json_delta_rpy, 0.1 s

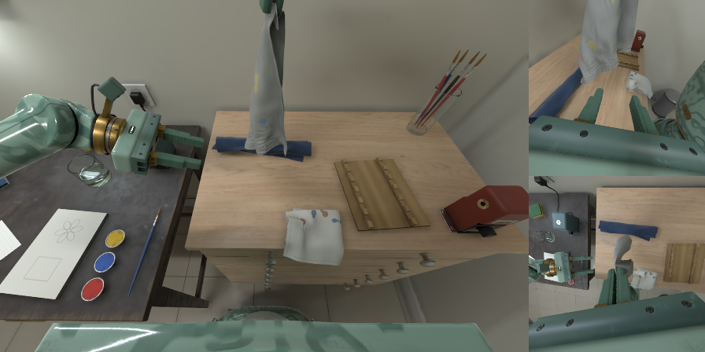R 482 -8 1212, 17 16 -97, 29 -95 -11, 2. L 433 135 991, 8 -91 -40, -100 -8 -1, 46. Base. Head 0 55. Camera 173 0 1281, 57 0 -82, 0 -100 0

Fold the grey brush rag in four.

{"right": {"position": {"x": 0.2, "y": -0.4, "z": -0.4}, "rotation": {"roll": 0.8, "pitch": 0.6, "yaw": -4.0}, "grip": 0.03}, "left": {"position": {"x": -0.4, "y": -1.4, "z": 0.9}}}
